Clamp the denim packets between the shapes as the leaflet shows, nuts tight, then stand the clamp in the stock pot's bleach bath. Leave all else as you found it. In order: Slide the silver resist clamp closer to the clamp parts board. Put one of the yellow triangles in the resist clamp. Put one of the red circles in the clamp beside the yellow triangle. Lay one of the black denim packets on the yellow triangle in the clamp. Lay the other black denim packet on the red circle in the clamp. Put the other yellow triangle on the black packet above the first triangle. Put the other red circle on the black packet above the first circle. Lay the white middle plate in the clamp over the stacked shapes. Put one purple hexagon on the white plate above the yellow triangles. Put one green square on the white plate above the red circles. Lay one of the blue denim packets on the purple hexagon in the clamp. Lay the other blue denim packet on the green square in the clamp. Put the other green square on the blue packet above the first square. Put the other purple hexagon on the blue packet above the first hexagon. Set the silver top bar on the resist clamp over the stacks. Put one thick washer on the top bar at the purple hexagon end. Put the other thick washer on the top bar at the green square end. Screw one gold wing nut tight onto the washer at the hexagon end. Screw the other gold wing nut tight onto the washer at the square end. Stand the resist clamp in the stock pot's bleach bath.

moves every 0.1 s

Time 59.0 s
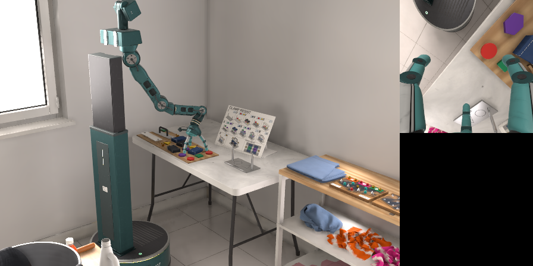C519 R492798999500600500567500574148t500416653i573542653m427542653e441724999

hold
B499500496
B496500486
B492500473
B488500459
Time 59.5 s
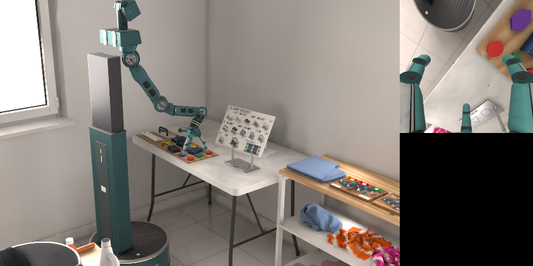C519 R492798999500600500571500571148t500416653i573542653m427542653e441724999

R499499498 B485501447
R499499497 B483501437
B481501432
R500500500 B479501427
B478502424
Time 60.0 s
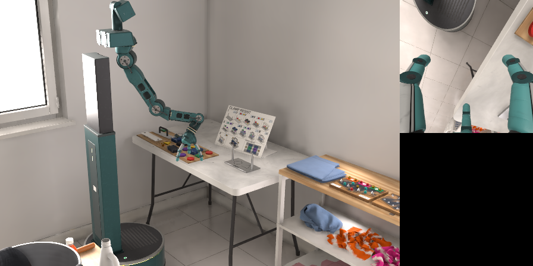C519 R485798996500600500586500551148t500416653i573542653m427542653e437724999

B478502425
B479501429
B481501436
B484501442
B487501452
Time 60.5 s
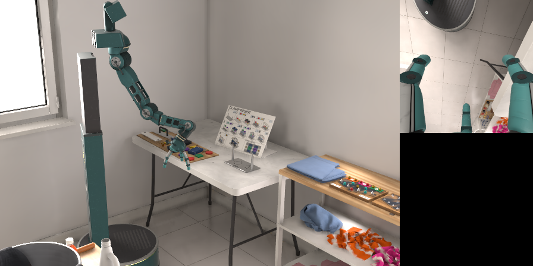C519 R469798965500600500596500528148t500416653i573542653m427542653e427724994

B490501464
B493500478
R501500501 B498500491
R501500502 B505500496
B515500493
